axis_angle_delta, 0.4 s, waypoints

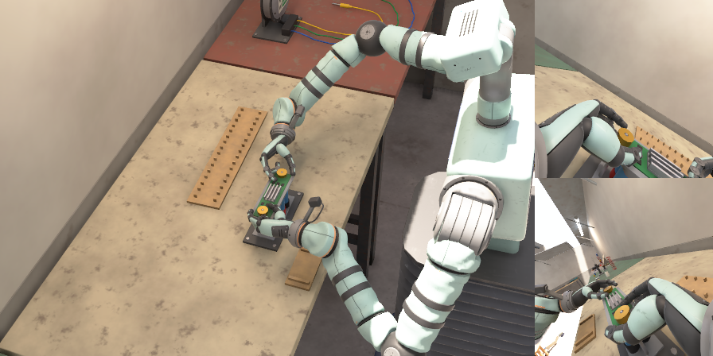R 499 5 97, -64 72 -27, 74 67 1, 22, tips 13 15 105, 13 63 105, 5 37 62. L 514 129 97, 59 -77 -26, -79 -61 0, 22, tips 13 -16 104, 13 -63 105, 6 -37 62. Base. Camera 71 1237 1422, 25 -65 -71, -95 -31 -5

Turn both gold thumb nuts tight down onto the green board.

right position: 0.0 0.0 0.0; rotation: 0.36 -0.08 -0.93 0.2; gripper: 1.5; thumb: 0.0 0.5 0.0; index: 0.0 -0.4 0.1; middle: 0.0 0.0 0.0
left position: 0.0 -0.1 0.0; rotation: 0.44 -0.90 -0.05 0.3; gripper: 1.6; thumb: 0.0 -0.4 0.0; index: 0.0 0.4 0.0; middle: 0.0 0.0 0.0
base: 0.0 0.0 0.0
